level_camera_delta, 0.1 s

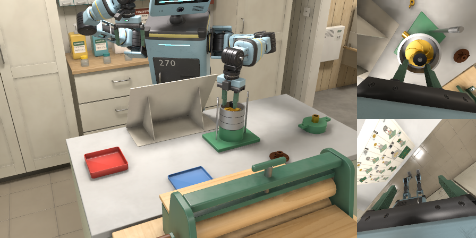R -233 396 1589, 0 100 0, -98 0 18, 110. L 210 606 1340, -1 100 -1, 77 0 -64, 42. Base. Camera 794, -1 45 89, 100 2 0

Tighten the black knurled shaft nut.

R500500500 L514500513500487500500 B500500500
